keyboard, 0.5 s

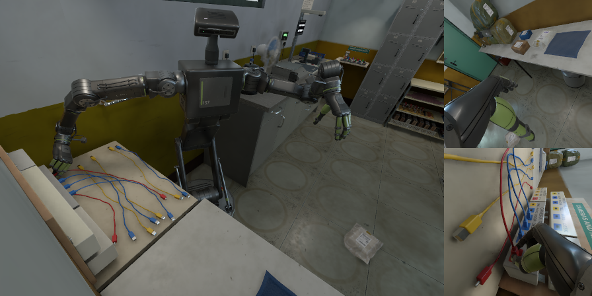R -705 710 671, -43 70 -58, 81 0 -59, 2, tips 15 36 123, 15 62 126, 6 45 63, -10 43 56, -22 42 51. L 447 373 679, 0 100 0, -39 0 92, 96, tips 15 12 123, 21 -106 124, 4 -106 125, -13 -107 122, -28 -104 102. Base. Camera 763, 5 59 80, 100 -9 0

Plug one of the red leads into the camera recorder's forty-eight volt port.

R> d21 r16 w27 e1 z11 thumb 1 -10 1 index -1 7 0 middle 0 -1 8 ring 0 -2 6 little -1 0 4 L> a1
